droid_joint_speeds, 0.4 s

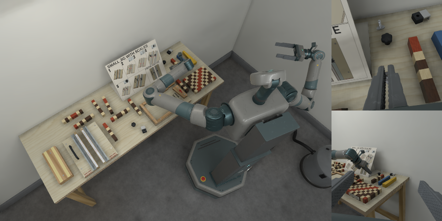R joints -10 46 59 118 -53 82 -26, 403 -457 304, 60 80 -7, 78 -60 -19, 128. L joints 70 38 -78 114 -145 93 84, 699 209 64, 62 16 -76, 25 -97 0, 6. Torso joints 698. Base. Camera -324 719 1472, 43 -20 -88, -38 -92 2

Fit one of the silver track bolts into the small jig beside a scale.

[0.00, 0.00, 0.00, 0.00, 0.00, 0.00, 0.00, 0.00, 0.01, 0.50, 0.13, 0.42, 0.17, -0.01, -0.07, 1.00, 0.000, 0.000, 0.000, 0.000]
